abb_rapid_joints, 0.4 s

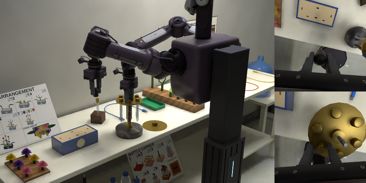R joints 107 -12 -113 78 -67 22 161, 438 121 223, 0 0 -100, 34 -94 0, 36. L joints 144 63 -138 114 -84 21 143, 420 343 328, 0 0 -100, 19 -98 0, 31. Torso joints 760. Base. Camera -1034 1297 967, 72 -60 -35, -64 -77 0
T_ROB_R: MoveAbsJ [107.4,-11.9,-113.2,78.1,-66.9,21.8,161.0], vmax, fine, tool0;
T_ROB_R: g_MoveTo 36.3;
T_ROB_L: MoveAbsJ [144.0,63.5,-137.6,113.8,-84.1,20.5,142.7], vmax, fine, tool0;
T_ROB_L: g_MoveTo 30.5;
Set_torso [760.2];
Set_base [0.0,0.0,0.0];

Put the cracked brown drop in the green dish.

T_ROB_R: MoveAbsJ [106.8,-12.1,-113.6,77.7,-66.6,21.4,160.9], vmax, fine, tool0;
T_ROB_R: g_MoveTo 18.3;
T_ROB_L: g_MoveTo 20.7;
